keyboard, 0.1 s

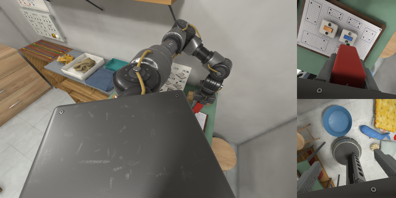R 326 276 -423, 0 100 0, -50 0 -87, 110. L 318 602 411, 0 100 1, 96 1 -28, 42. Base. Head 80 52. Camera 821, 0 79 61, 100 0 0

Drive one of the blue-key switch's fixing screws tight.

L> r2 q1 x10
